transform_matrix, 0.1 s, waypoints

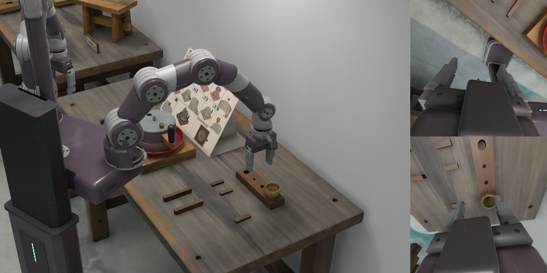R 428 -457 149, 0 1 -100, 92 -39 0, 72. L 302 357 244, 0 0 -100, 0 -100 0, 94. Base. Camera -1076 -1313 1395, 68 49 -55, 59 -81 0
right matrix: 0.389 0.921 0.002 0.428 0.921 -0.389 0.012 -0.457 0.012 -0.003 -1.000 0.149; gripper: 0.072
left matrix: 1.000 -0.004 -0.002 0.302 -0.004 -1.000 -0.001 0.357 -0.002 0.001 -1.000 0.244; gripper: 0.094
base: 0.000 0.000 0.000

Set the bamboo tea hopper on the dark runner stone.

right matrix: 0.390 0.921 0.012 0.431 0.921 -0.390 0.016 -0.485 0.020 0.005 -1.000 0.130
left matrix: 1.000 -0.004 -0.003 0.302 -0.004 -1.000 0.000 0.358 -0.003 0.000 -1.000 0.244
base: 0.000 0.000 0.001
